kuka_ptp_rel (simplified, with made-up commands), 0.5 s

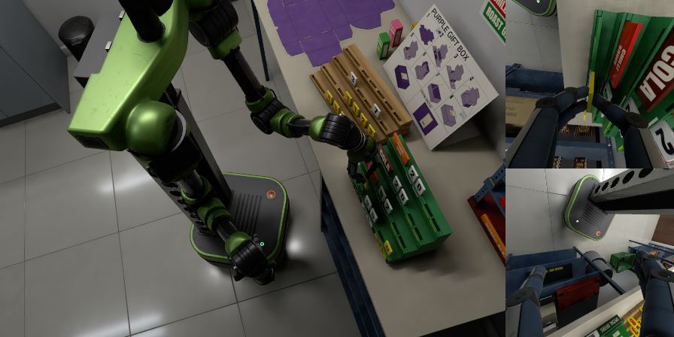R joints 42 -12 135 4 -110 -162, 279 -346 925, -17 46 -87, -52 71 48, 126, tips 0 -75 146, 12 74 147, -12 74 147. L joints -34 23 108 -27 -94 -123, 569 -66 1032, 16 -28 -95, 88 47 1, 1, tips 0 10 145, 12 -8 147, -12 -9 146. Torso joints 634. Base. Camera 497 -622 2210, -22 41 -89, 97 19 -15

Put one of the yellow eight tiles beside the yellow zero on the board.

R: PTP_REL {A1 0.01, A2 -0.04, A3 0.07, A4 0.01, A5 -0.01, A6 -0.01}
L: PTP_REL {A1 -4.23, A2 12.08, A3 -25.32, A4 -0.29, A5 10.95, A6 9.04}
L: GRIP(0.0)
